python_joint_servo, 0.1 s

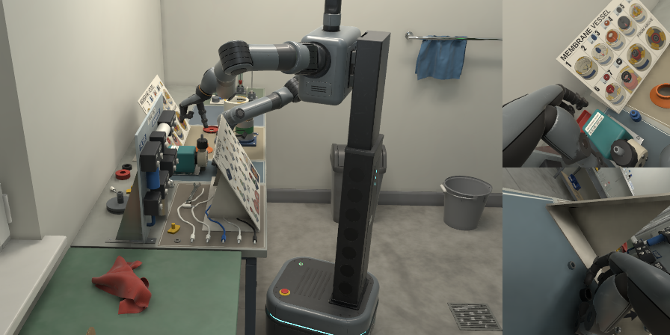R joints 33 12 -62 82 66 -49 -72, 435 166 3, 23 25 -94, -47 88 12, 17, tips 17 23 107, 26 70 109, 6 44 75, -13 40 66. L joints 80 83 -107 131 31 -50 94, 530 200 210, 1 -1 -100, -100 0 -1, 67, tips 17 10 123, 29 -102 125, 6 -44 75, -13 -40 66. Torso joints 752. Base. Camera -446 2035 949, 34 -85 -41, -93 -37 1
right.servo_j([0.572, 0.207, -1.079, 1.424, 1.155, -0.849, -1.258])
right.gripper.move(0.017)
right.move_thumb(0.017, 0.023, 0.107)
right.move_index(0.026, 0.070, 0.109)
right.move_middle(0.006, 0.044, 0.075)
right.move_ring(-0.013, 0.040, 0.066)
left.servo_j([1.394, 1.448, -1.859, 2.282, 0.540, -0.876, 1.637])
left.gripper.move(0.067)
left.move_thumb(0.017, 0.010, 0.123)
left.move_index(0.029, -0.102, 0.125)
left.move_middle(0.006, -0.044, 0.075)
left.move_ring(-0.013, -0.040, 0.066)
torso.move(0.752)
base.move(0.000, 0.000, 0.000)

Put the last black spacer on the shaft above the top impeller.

right.servo_j([0.572, 0.211, -1.078, 1.433, 1.154, -0.852, -1.252])
right.move_index(0.026, 0.068, 0.109)
left.move_index(0.029, -0.103, 0.125)
left.move_middle(0.006, -0.044, 0.074)
